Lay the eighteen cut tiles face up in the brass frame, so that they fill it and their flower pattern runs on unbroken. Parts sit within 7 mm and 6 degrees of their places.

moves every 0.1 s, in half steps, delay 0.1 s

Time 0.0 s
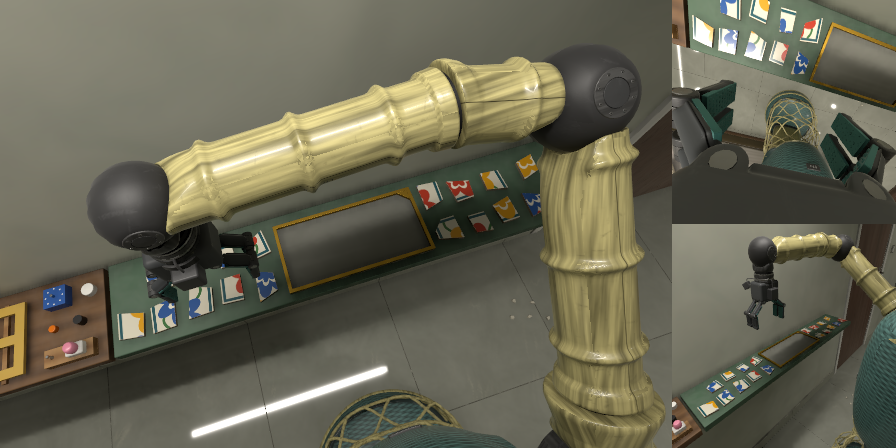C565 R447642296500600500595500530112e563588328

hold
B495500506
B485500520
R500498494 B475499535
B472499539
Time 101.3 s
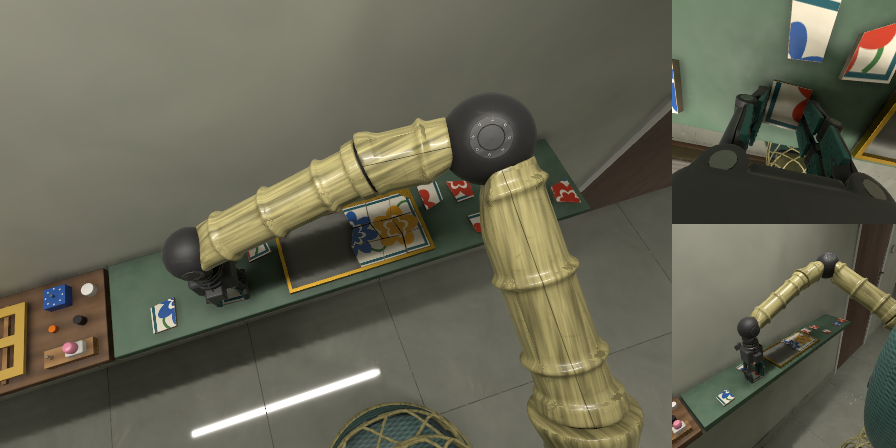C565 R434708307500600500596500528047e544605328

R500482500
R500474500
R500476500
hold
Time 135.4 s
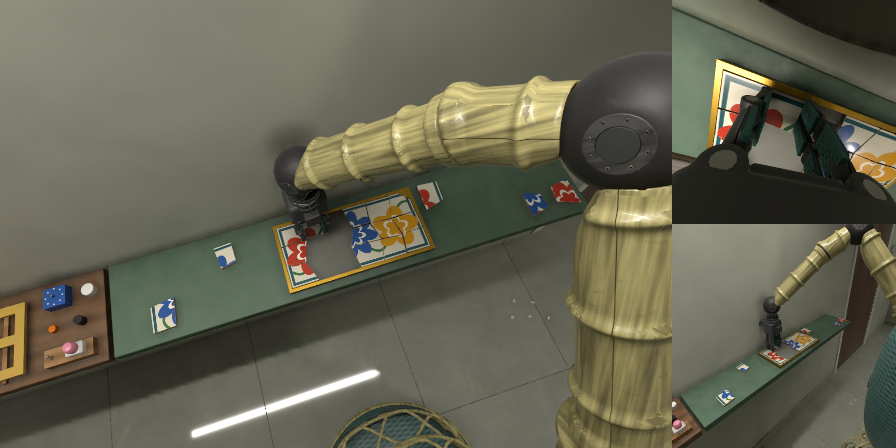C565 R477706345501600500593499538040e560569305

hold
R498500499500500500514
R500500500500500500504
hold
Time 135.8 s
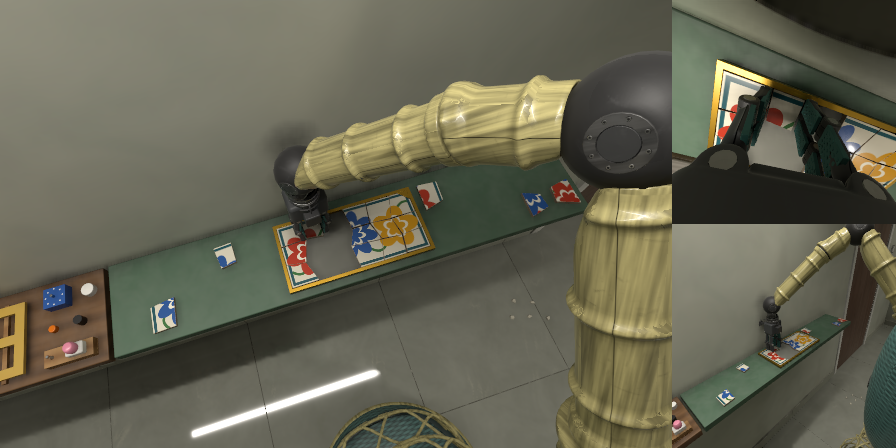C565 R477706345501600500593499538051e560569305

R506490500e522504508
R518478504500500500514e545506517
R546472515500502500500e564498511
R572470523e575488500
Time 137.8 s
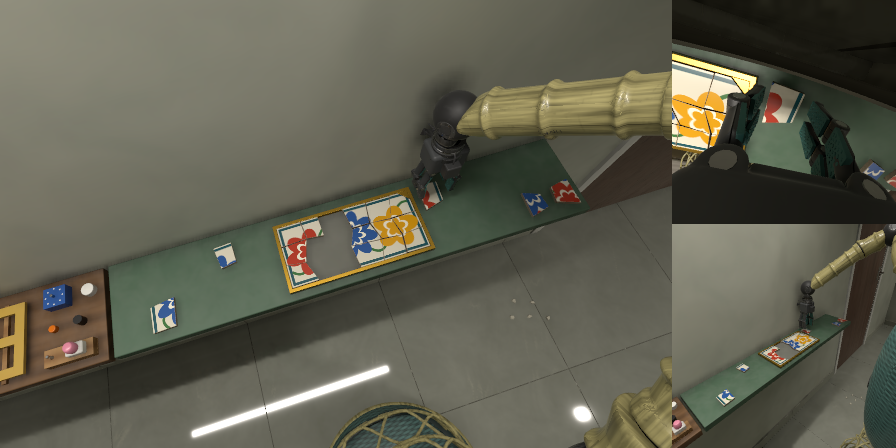C565 R548701368501600499596500529058e622572303

hold
hold
R498510499
R498520499503500499500
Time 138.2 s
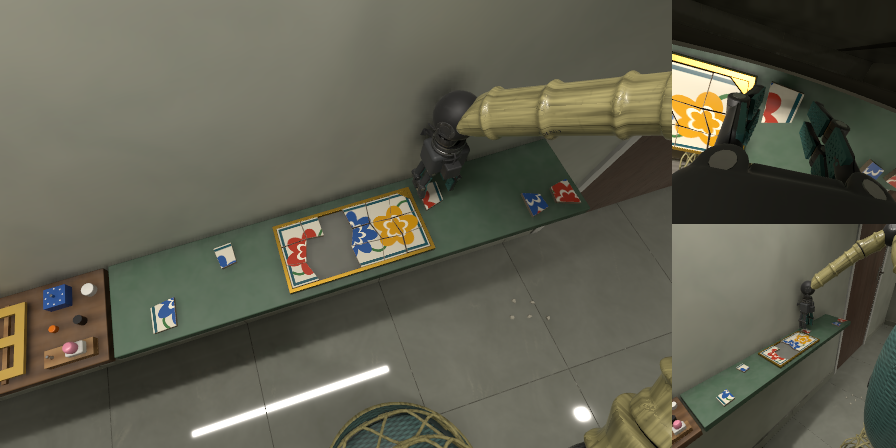C565 R548701368501600499596499529058e622572303

R500526500
R498526499e488504510
R501522498e490504509
R500518500e493504508
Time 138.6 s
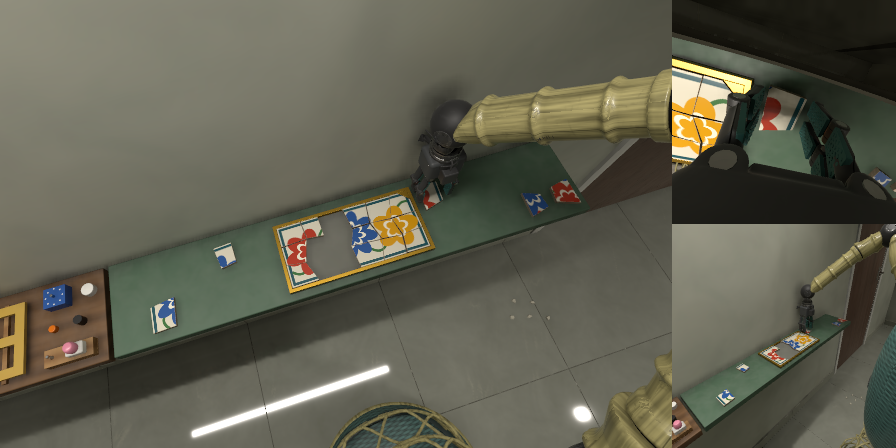C565 R548707368502600500596499529058e619574306

R500510500
R500504500
hold
R498500499500502500488
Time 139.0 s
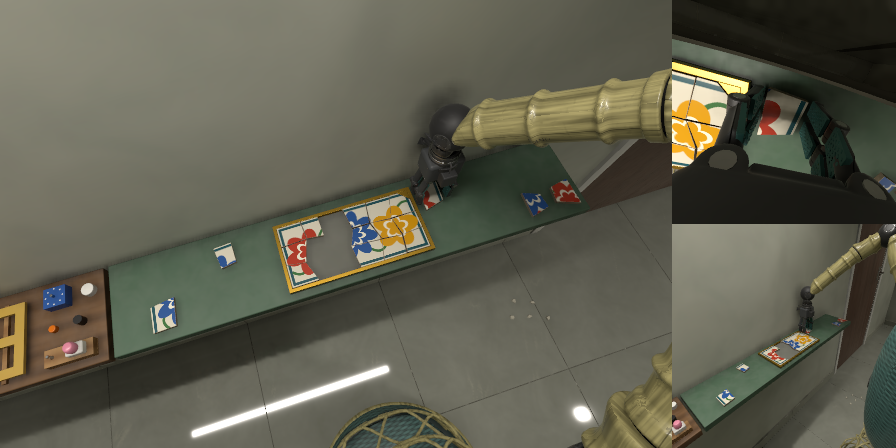C565 R548708368501600500596499529058e619574307

hold
hold
hold
R501498498
R501492498500500500495
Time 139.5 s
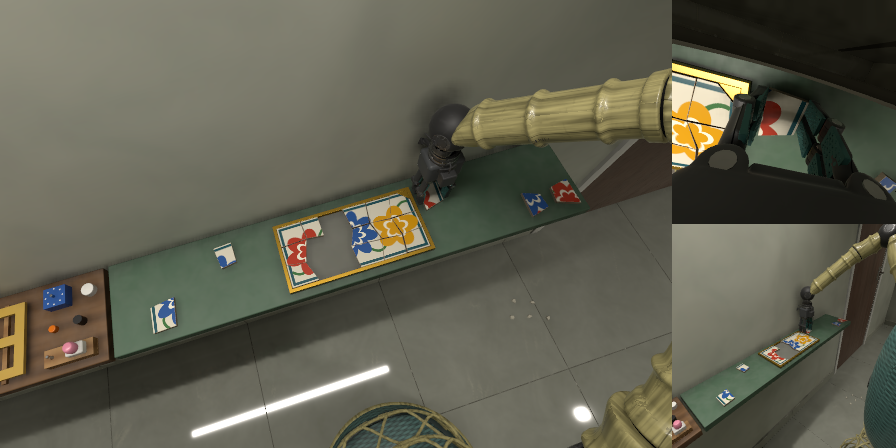C565 R548709368501600500596499528050e619574307

R500484500
R498476499
R498474499
R498482499
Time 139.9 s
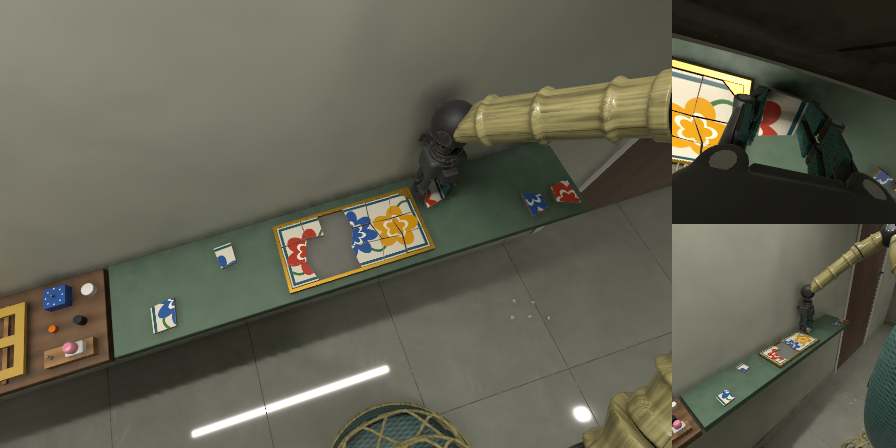C565 R548704368501600500596499528050e621573305

hold
hold
hold
hold
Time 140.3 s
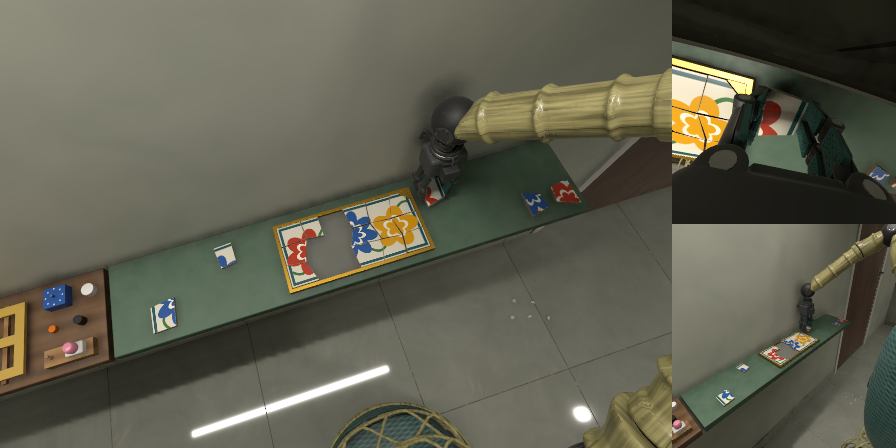C565 R548704368501600500596499528050e621573305

R495492496500502500500
R487484489500508500500e487486489
R468480473500524500500e462470481
R445478458500538500500e439460475
R430482448500546500500e426458474
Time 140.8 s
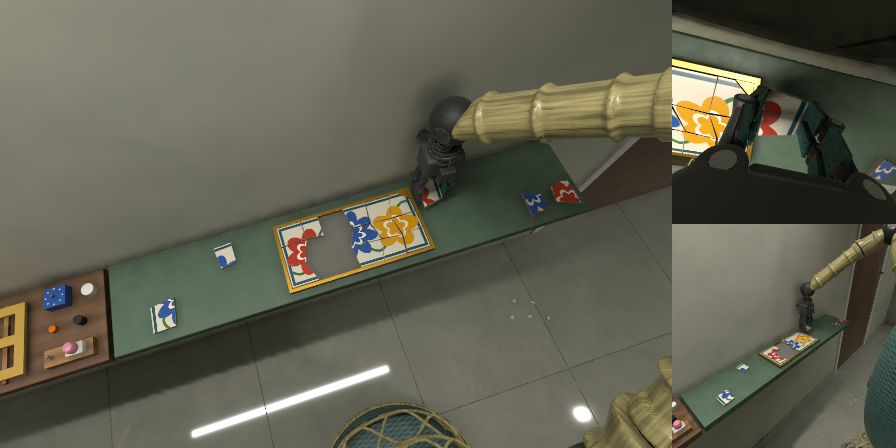C565 R544701364501600500599499516050e613567301

R425488444500550500500e442472484
R426494442499552502500e457486494
R428498443499554502500e472498506
R425500444499554502500e469500508
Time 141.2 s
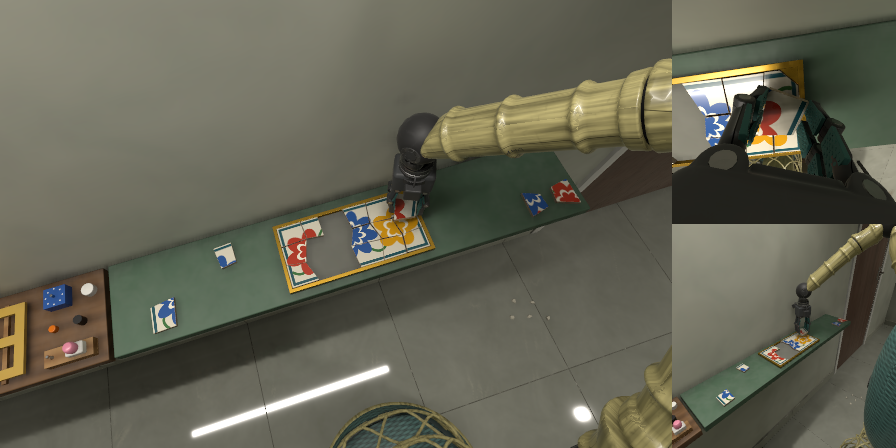C565 R528699352501600500598499479050e602563299

R423500443499554502500e462498505
R424500441499554502500e458498503
R426498442500552500500e453496499
R428498443498552499500e452498501
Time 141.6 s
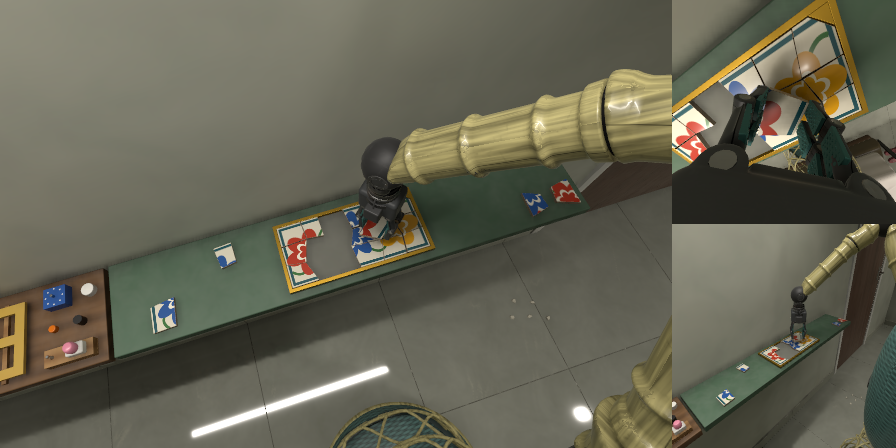C565 R512699339501600500581499442050e592561299

R425500444497552501500e454500504
R427504445499552502500e449500504
R432510449499548502500e451506505
R443512457499540502500e452504501
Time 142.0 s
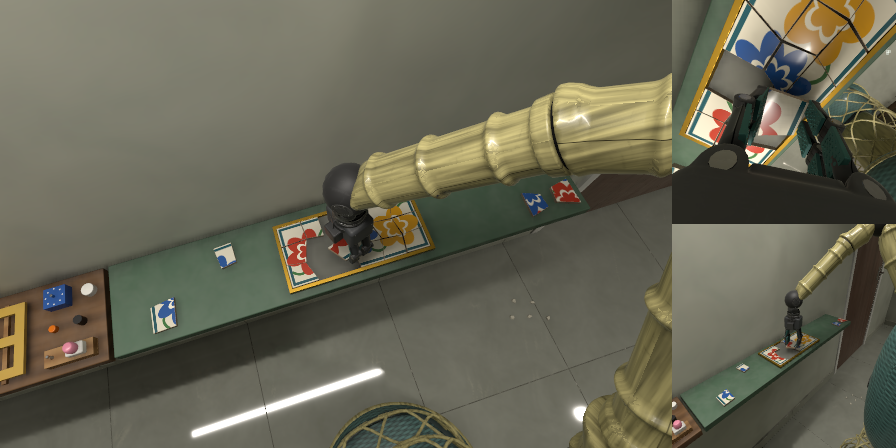C565 R496699327501600500554499416050e580561299

R458514469499530502500e453498493
R475512482500518500500e466496494
R488510491500508500500
hold
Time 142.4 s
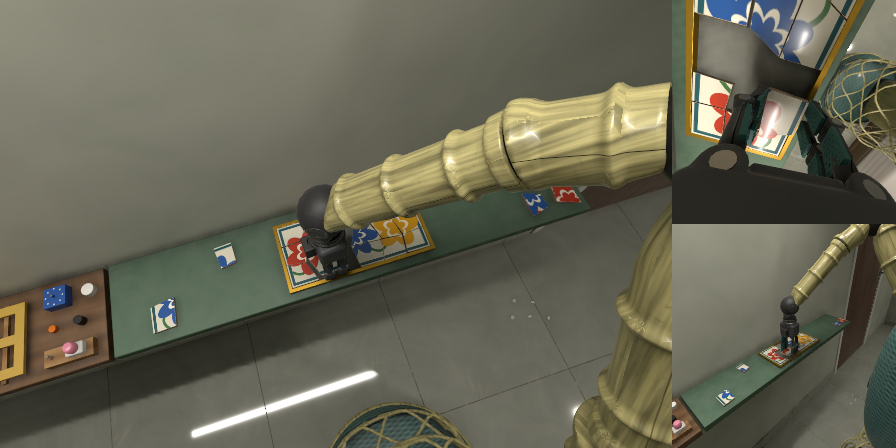C565 R488702321501600500537499407050e572561298

hold
hold
hold
R500504500
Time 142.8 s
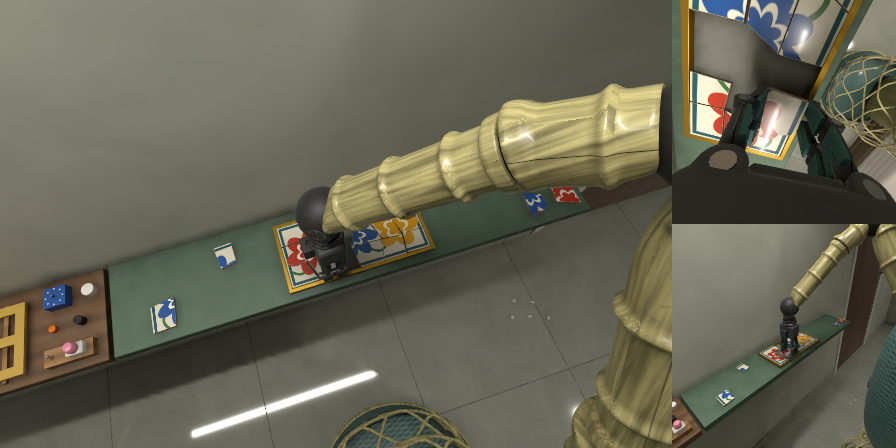C565 R488702321501600499536499407050e572561298

R500508500
R498510499
R498510499
R500510500
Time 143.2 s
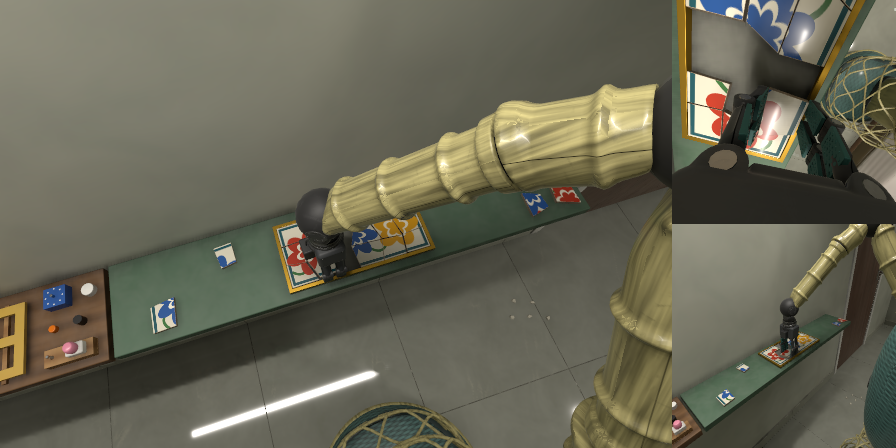C565 R488704321501600499536499407050e572562299

R501508498
R499506497
R497502497
R497500497
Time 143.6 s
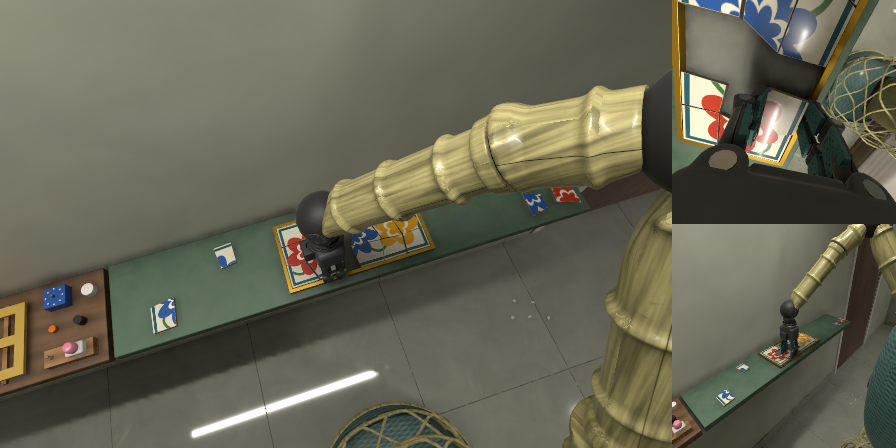C565 R488706321501600499536499407050e570563299

hold
R498500499
hold
hold
hold
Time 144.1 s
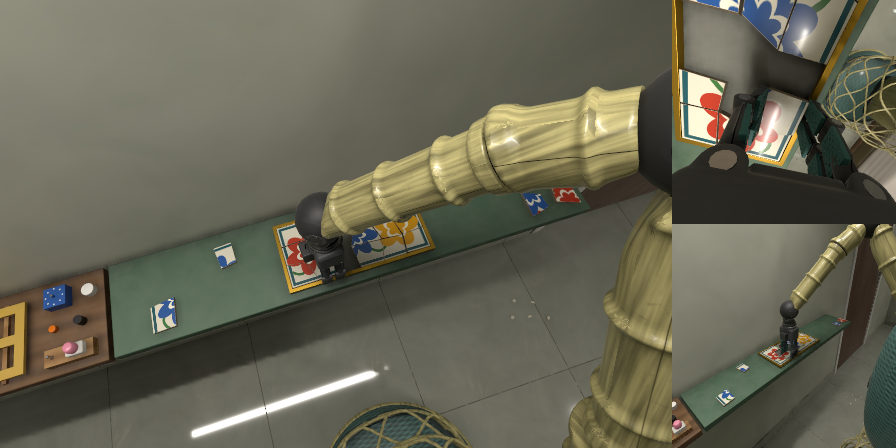C565 R487706321501600499536499407050e570563299

R501500498502500501515
R500500500502500501504
R504492501
R509482504
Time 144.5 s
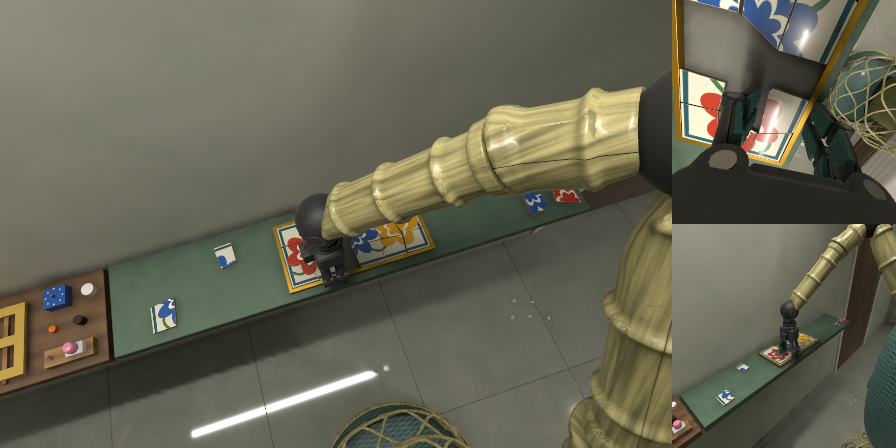C565 R488706321500600500536500407054e570562299

R533474508500504500518e540488490
R568470519500506500500e570484486
R596472530500508500500e593486486
R609478535498508499500e601492487
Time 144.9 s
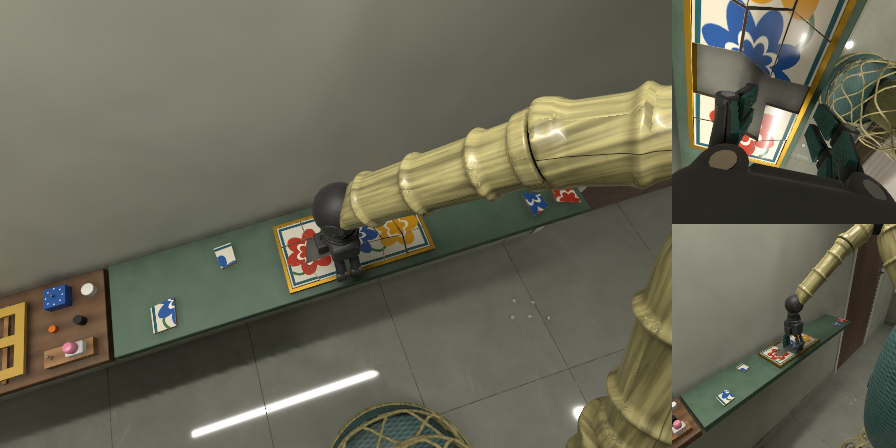C565 R500700325500600500533500405072e584559296

R612488536498510499500e599496486
R614494537500510500500e596500485
R614498537501510498500e594504484
R614500537501510498500e590508483
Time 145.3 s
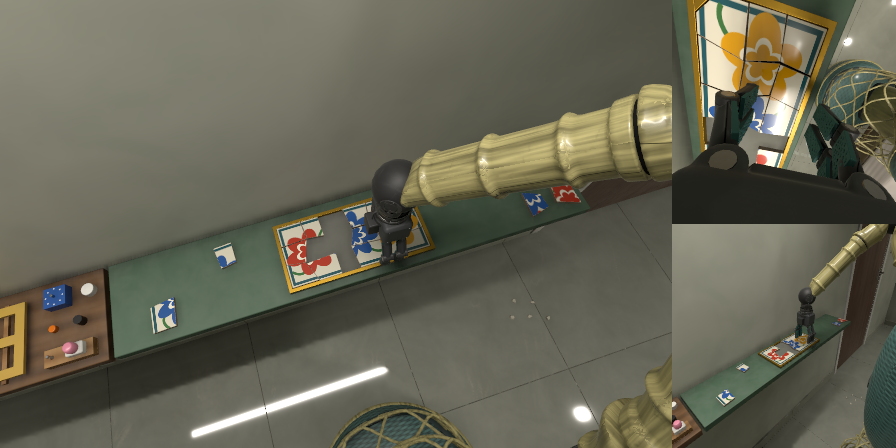C565 R525698333499600500526500403072e606560293

R614500537501510498500e587510479
R614500537501510498500e586510477
R614500537501510498500e582514475
R614500537499510497500e580516475
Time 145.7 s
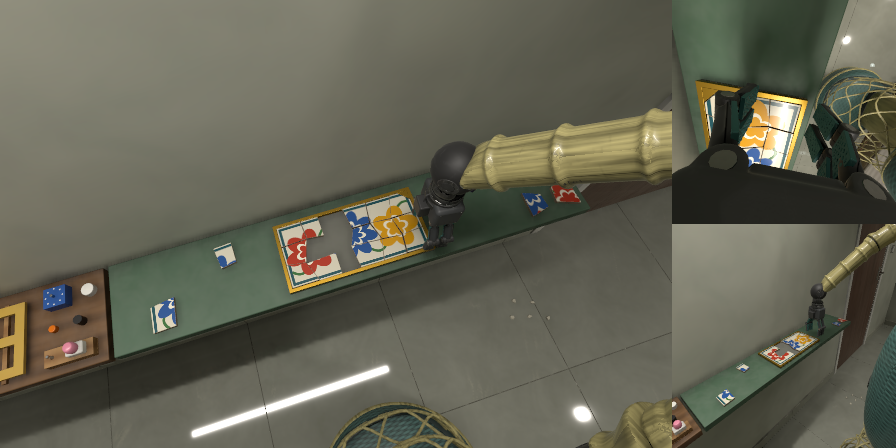C565 R546698340499600500519500402072e622562290

R614500537500510496500e577518471
R614500537501510496500e571518469
R614500537501510496500e570518469
R614500539501510498500e565520469
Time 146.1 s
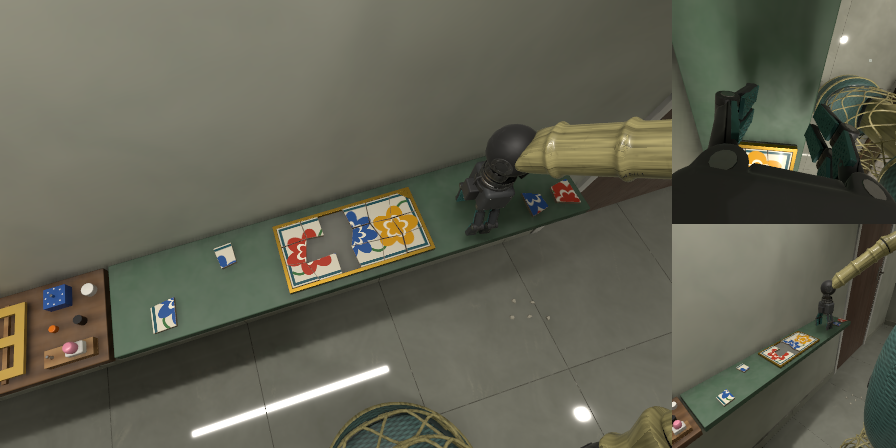C565 R574698349500600500511500401072e644568282

R612500538501510498500e560520471
R602500534501510498500e538508474
R599498531501508498500e478470474
R602498534501508496500e442450478
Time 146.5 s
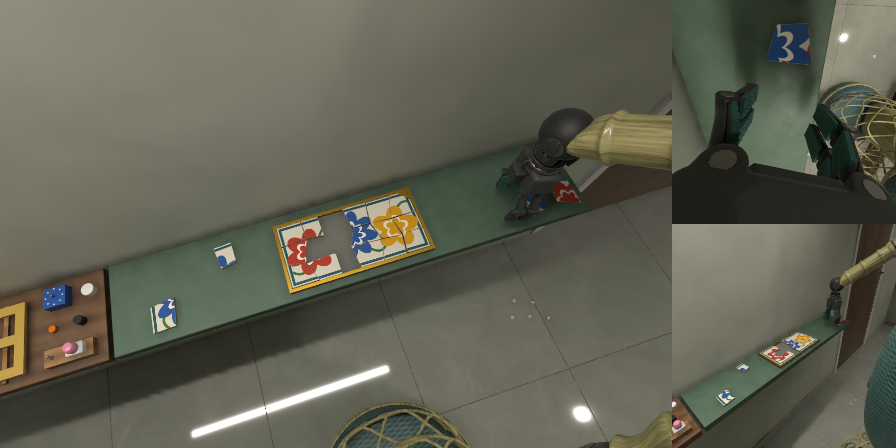C565 R597698357499600499504499400072e651569276

R608496537501510496500e452462486
R610500537501510496500e481486495
R608508537501510498500e495498502
R586512528501508498500e495502509
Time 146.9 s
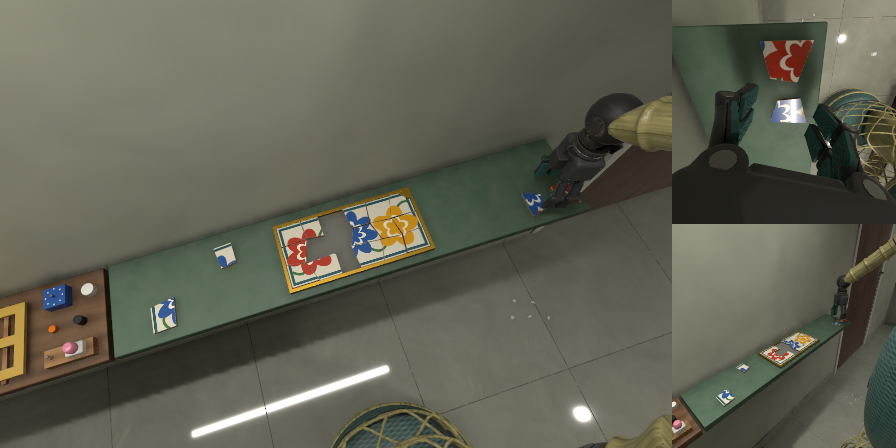C565 R620699364500600499497499400072e647565275

R559510520501506498500e500504511
R533506510
R515504506
hold
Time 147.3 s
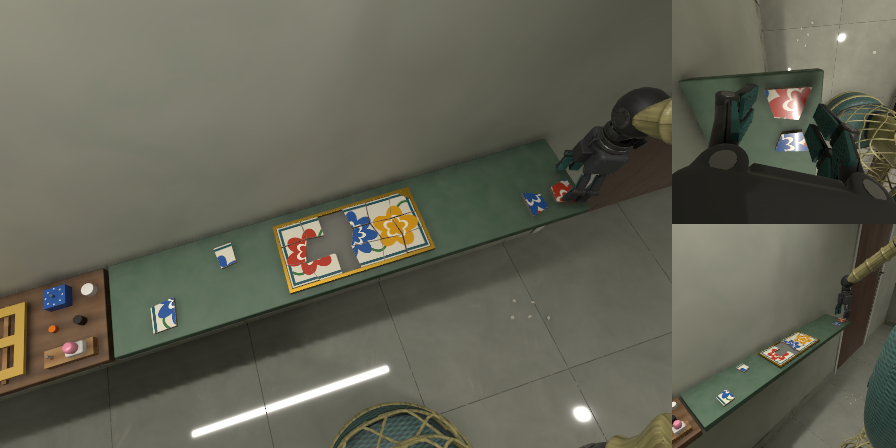C565 R628701367500600500495500400072e648566276

R500502500
hold
hold
R498508499
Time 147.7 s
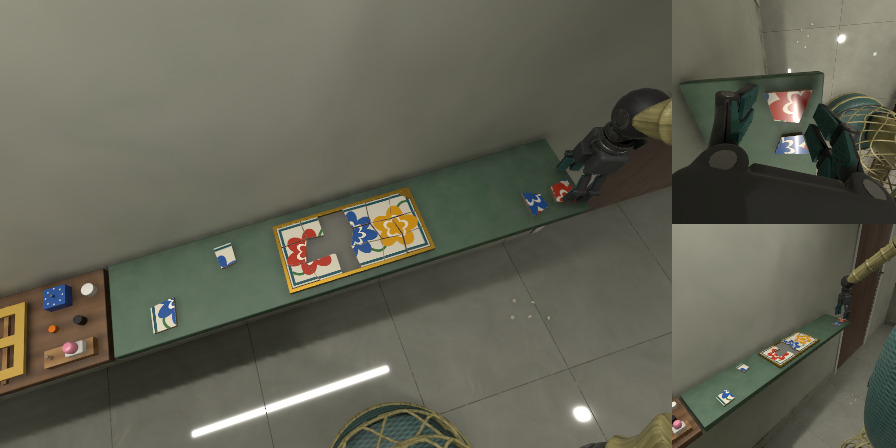C565 R628701367500600500495500400072e648566276

R498518499
R499526497
R499526497
R498522499
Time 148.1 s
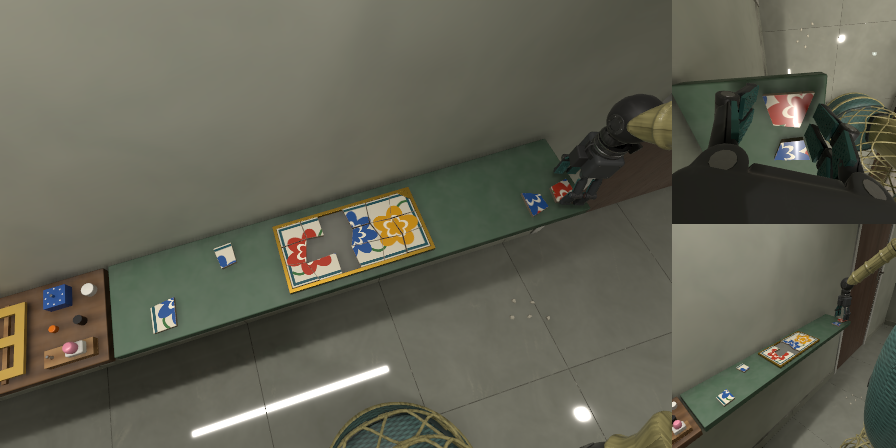C565 R628706367500600500495500400072e648568279

R498516499
R498508499
R498502499
hold
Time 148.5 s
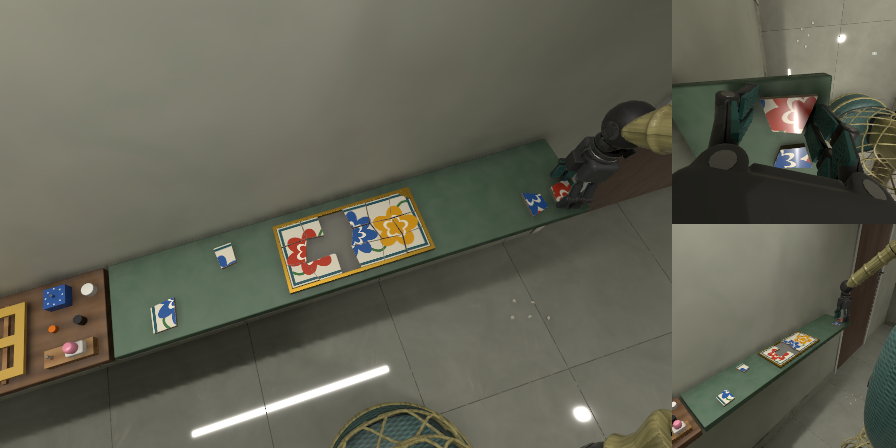C565 R628709367500600500495500400072e648569281

R500500500500500500488
hold
hold
R498498499
R498494499
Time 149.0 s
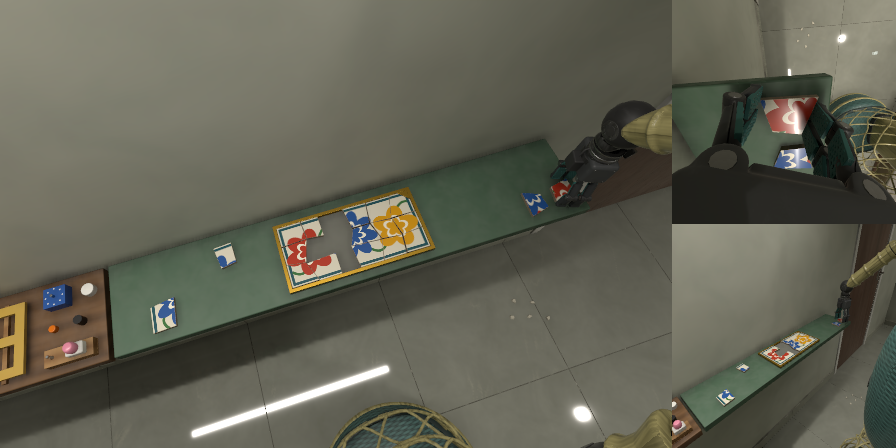C565 R628709367500600500495500400064e649569281

R498488499501500498496
R498480499e491490490
R499472497500500500500e495488485
R501476498
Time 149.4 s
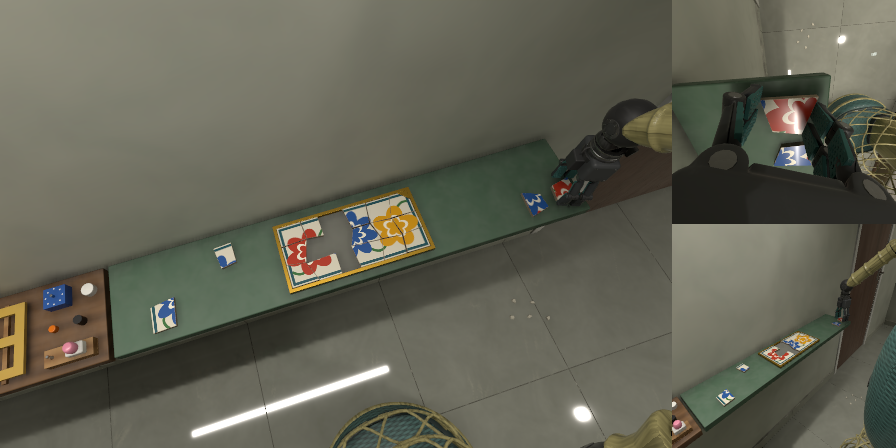C565 R628706367501600500495500400063e647567278

R500488500
hold
hold
hold
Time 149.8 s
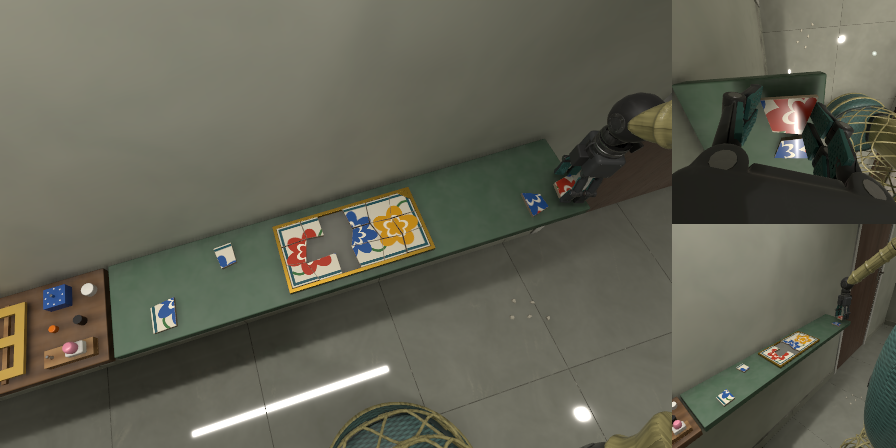C565 R628704367501600500495500400063e648567278

hold
hold
R498498499
hold
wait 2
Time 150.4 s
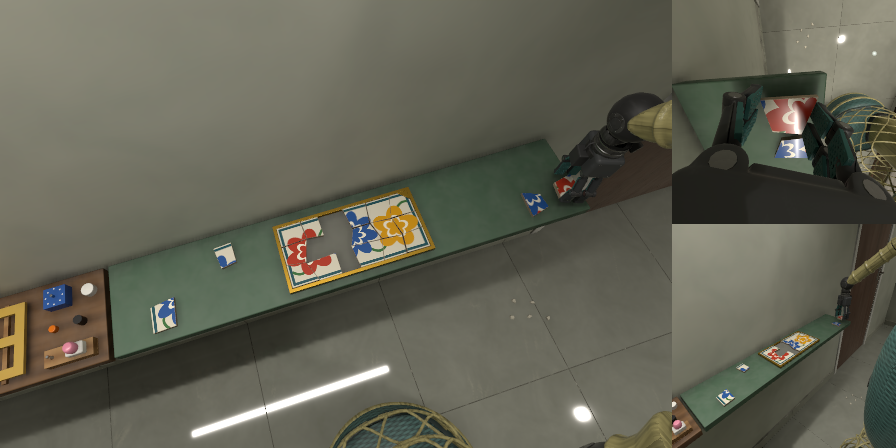C565 R628703367501600500495500400063e648567278

R491492496500502500500
R479486494500506500500
R447480487500516500500e456474496
R414478478500524500500e429462501
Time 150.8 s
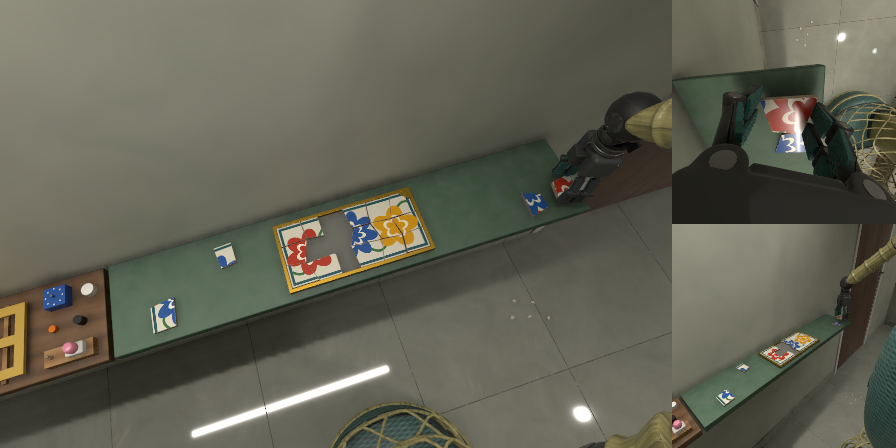C565 R623701366500600500489500401063e643564277

R392482474500530500500e411456505
R385486471500534500500e412462505
R383494471500536500500e436476506
R383498471499534502500e463490507
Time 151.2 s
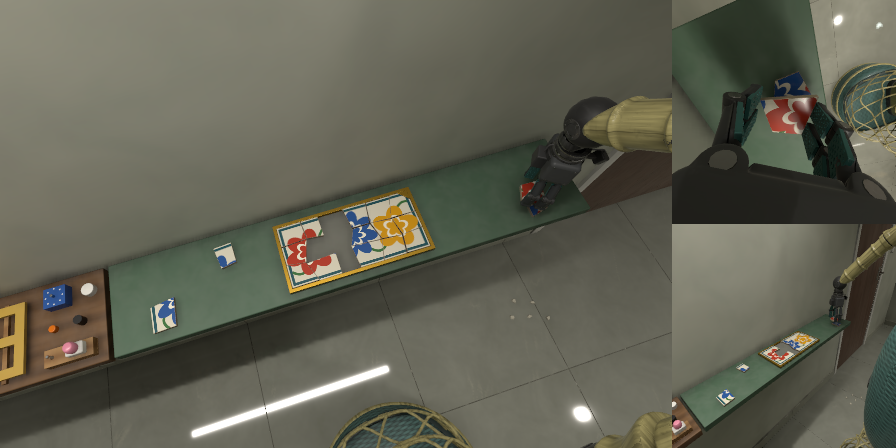C565 R599699360502600500465501406063e625556278

R383500471499534502500e479498511
R381498470499534502500e488504515
R381498470499534502500e488506521
R382498473499536502500e486510525
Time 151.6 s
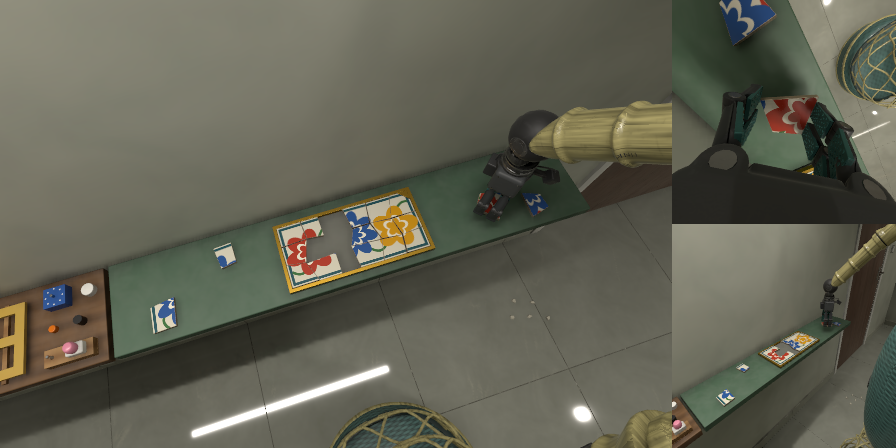C565 R574699354502600500443501418063e619555281

R382500473499536502500e482512530
R383500471499534502500e481516533
R382498472501534503500e476514536
R382498472501536503500e466514539
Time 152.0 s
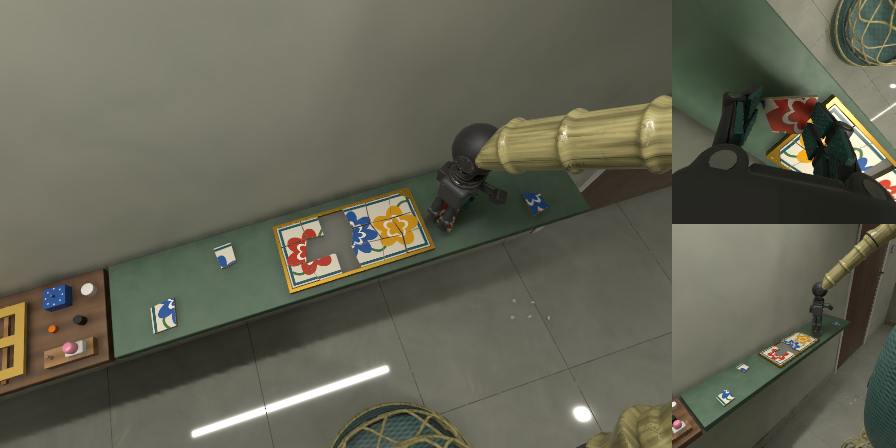C565 R549699347502600500424501436063e612557288

R382498472499536502500e456514537
R380500472499534502500e452516537
R380500472501534503500e445518537
R382498473501534503500e430508527
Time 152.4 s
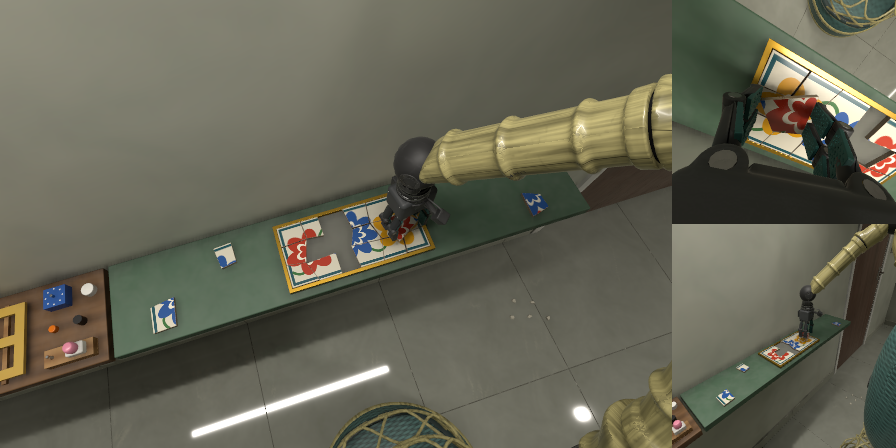C565 R526699342502600500411502455063e603559294

R382498473499534502500e424510525
R382498473499536502500e416508518
R385504476501534503500e419514521
R390508475501532503500e417514516
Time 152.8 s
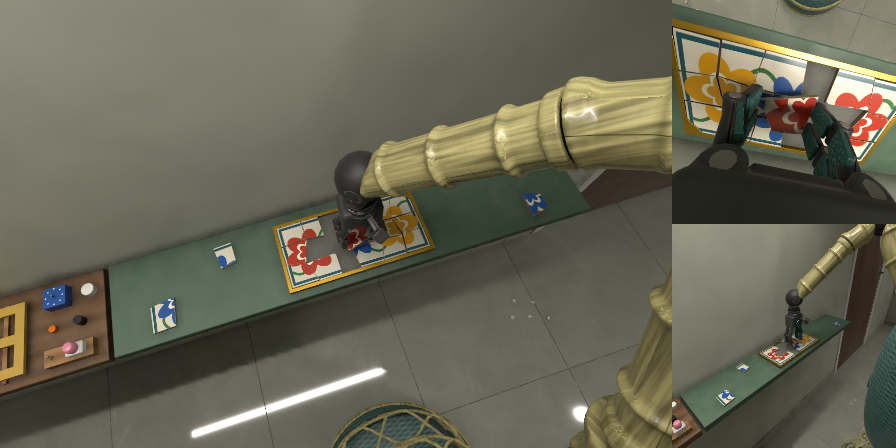C565 R499699335502600501402502482063e582562299

R410512479499526502500e429514512
R433514485499520502500e456522520
R462512492501512503500e481520521
R484508498
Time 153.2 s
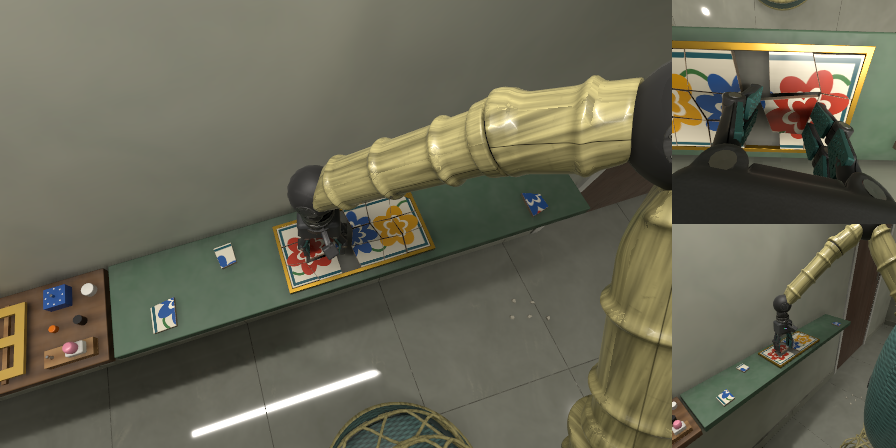C565 R484703332501600501400501497063e570565303

R494504498
hold
hold
hold
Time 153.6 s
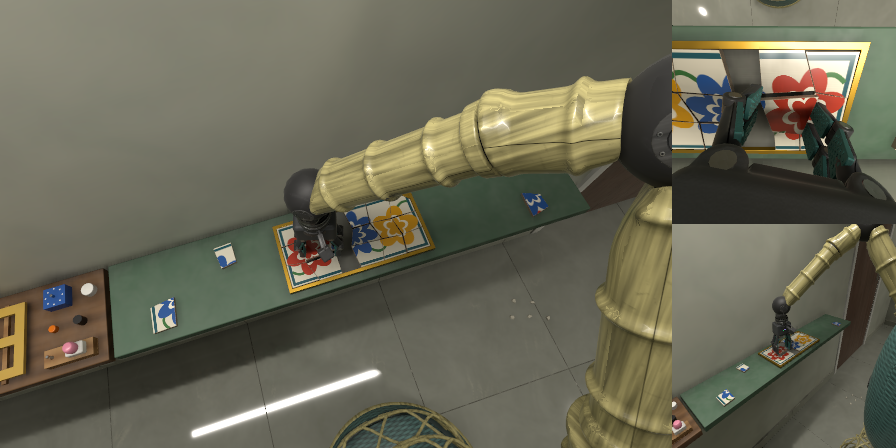C565 R483703331501600501400501497063e570566303

hold
R500502500
R500508500
R500510500
R500510500
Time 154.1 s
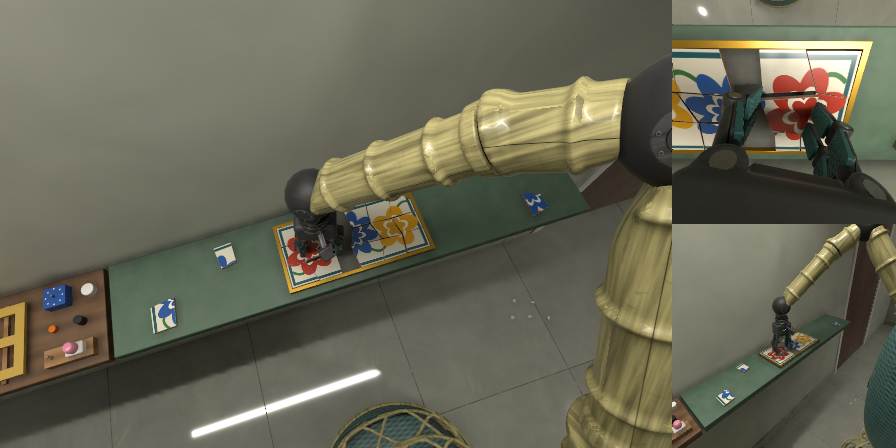C565 R483704332501600501400501497063e569566303

R500508500
R500508500
R498506499
hold
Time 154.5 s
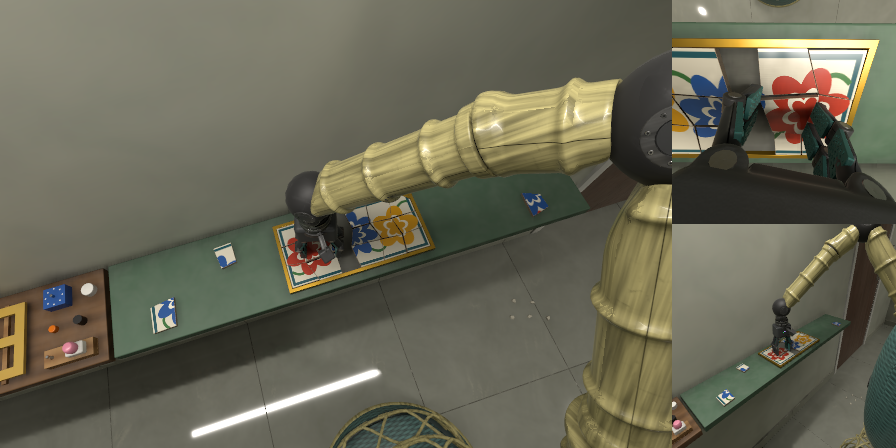C565 R483706332500600501400500497063e568567304

hold
R499498497
hold
R498500499
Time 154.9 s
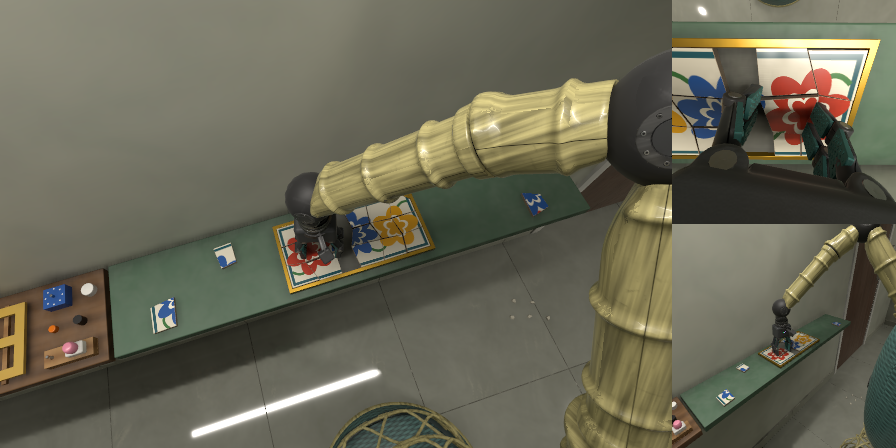C565 R483706331500600501400500497063e568567304

hold
hold
R500500500500500500514
R500500500500500500503
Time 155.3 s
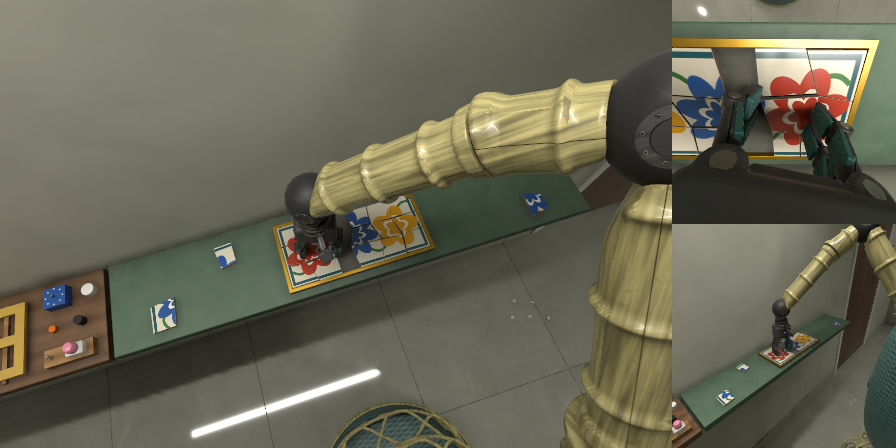C565 R483706331501600501400501497063e568567304

R500498500
R497488497500498500500
R491476495500490500494
R478468490500474500500
